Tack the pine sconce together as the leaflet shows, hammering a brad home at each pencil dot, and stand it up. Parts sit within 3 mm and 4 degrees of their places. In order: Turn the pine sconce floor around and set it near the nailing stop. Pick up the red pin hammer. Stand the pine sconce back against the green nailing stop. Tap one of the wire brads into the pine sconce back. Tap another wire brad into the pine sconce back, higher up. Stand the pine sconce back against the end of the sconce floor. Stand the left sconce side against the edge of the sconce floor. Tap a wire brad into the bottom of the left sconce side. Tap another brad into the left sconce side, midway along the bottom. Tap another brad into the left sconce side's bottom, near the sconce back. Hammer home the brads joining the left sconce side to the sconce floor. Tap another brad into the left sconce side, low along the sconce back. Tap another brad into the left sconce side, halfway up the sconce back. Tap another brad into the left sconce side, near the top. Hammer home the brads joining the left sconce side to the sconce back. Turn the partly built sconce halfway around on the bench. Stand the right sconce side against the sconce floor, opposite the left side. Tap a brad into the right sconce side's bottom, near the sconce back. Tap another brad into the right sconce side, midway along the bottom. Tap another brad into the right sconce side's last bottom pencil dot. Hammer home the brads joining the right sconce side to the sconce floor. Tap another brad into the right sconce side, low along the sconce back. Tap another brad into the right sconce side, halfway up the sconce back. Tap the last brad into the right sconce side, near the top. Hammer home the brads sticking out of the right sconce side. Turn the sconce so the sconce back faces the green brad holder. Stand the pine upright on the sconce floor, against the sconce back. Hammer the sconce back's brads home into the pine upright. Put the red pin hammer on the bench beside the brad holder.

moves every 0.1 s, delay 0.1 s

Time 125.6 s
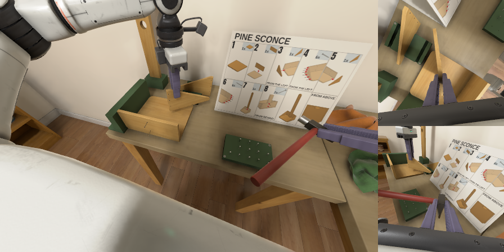C552 R590570301451550572583500556020e627530178 L487578345500600501543501410010e417518318 E520552

L514502463498471500500
L516503465499471499500
L516504467500472499500
L514505469499474500500e510493501
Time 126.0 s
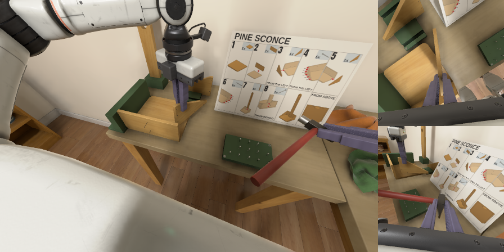C552 R590570301451550572583500556020e627530178 L494579329500600500577500437010e419516318 E520552

L511507472499476500500e509493501
L503510479500480499500e501499500
L494513486500485499500e493504499
L493509493499492500500e493503499
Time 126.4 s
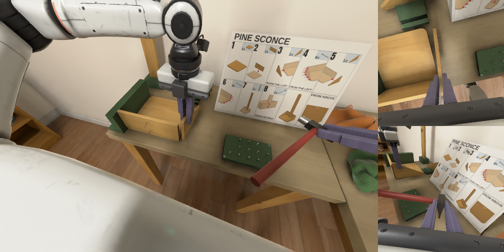C552 R590570301451550572583500556020e627530178 L496583318500600500594500466010e421514319 E520552

L498503498499497500500
hold
hold
L498503501
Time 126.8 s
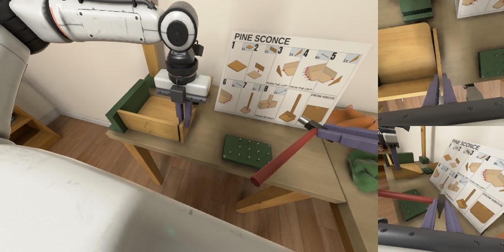C552 R590570301451550572583500556020e627530178 L495585317500600499596500471010e420515319 E520552

L497506502
L497505502
L496503502
L496501502
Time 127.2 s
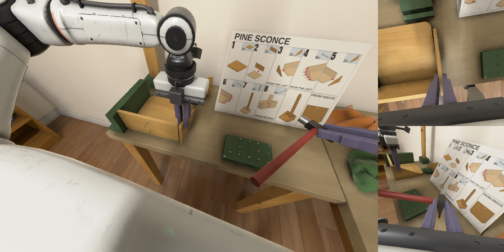C552 R590570301451550572583500556020e627530178 L494587317500600499596500470010e419516319 E520552

L496501501
L496501501
hold
hold
L498501500500501501520
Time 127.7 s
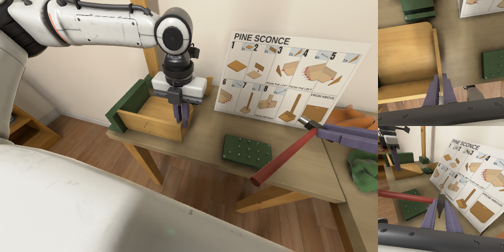C552 R590571301451550572583500556020e626530178 L493587318501600499596499471010e417517318 E520552

L499501500
hold
hold
hold
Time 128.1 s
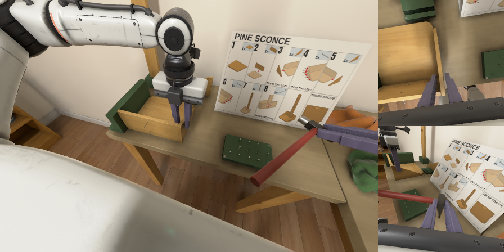C552 R590570301451550572583500556020e627530178 L493587318500600499596500471030e418517318 E520552

hold
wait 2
L500485500
L500472500
L501472500500504500500
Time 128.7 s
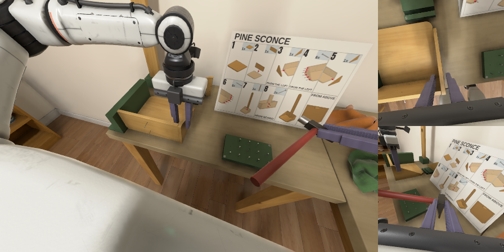C552 R590570301451550572583500556020e627530178 L493585318500600499595500470030e418516318 E520552

L503479501500509500500
L507485503500519500500
L510489503500529500500e511496502
L511493503500532500500e511497502
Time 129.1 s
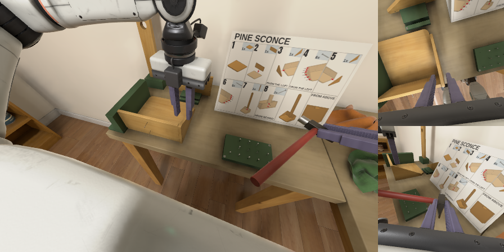C552 R590570301451550572583500556020e627530178 L495574318500600499589500455030e420513318 E520552

L512495504501531500500
L511496504501531500500
L511495504500531500500
L511495504500531500500
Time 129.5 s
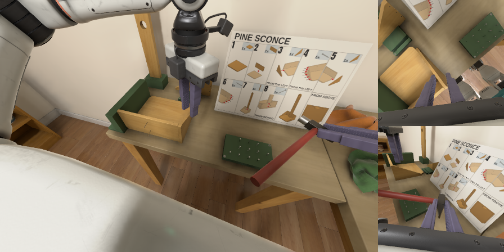C552 R590570301451550572583500556020e627530178 L500572320500600500558500419030e425512319 E520552

L510496503500529500500
L506498502501518500500
hold
hold
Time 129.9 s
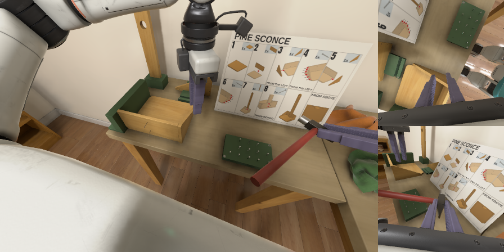C552 R590570301451550572583500556020e627530178 L504570321500600500522500402030e430514320 E520552

B499500499
B490500489
B476501474
R500498497 L501498497 B466501462
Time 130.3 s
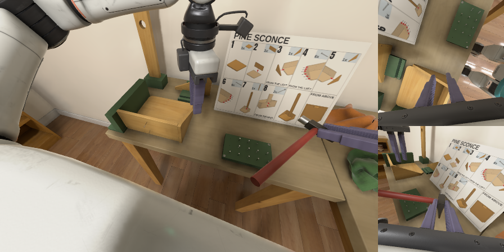C552 R590571301451550572583501556020e627530177 L504570321500600500522500402030e430513319 E520552

B466501462
B477500475
hold
R499501503 L499502503
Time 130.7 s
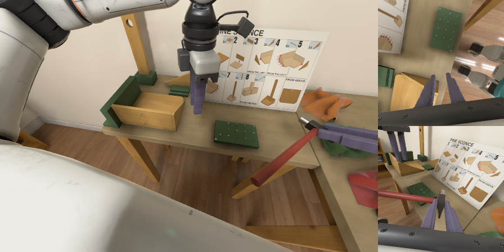C552 R590570301451549572583500556020e627530179 L504570322500600501522501402030e430514321 E520552

hold
hold
R500498499
hold
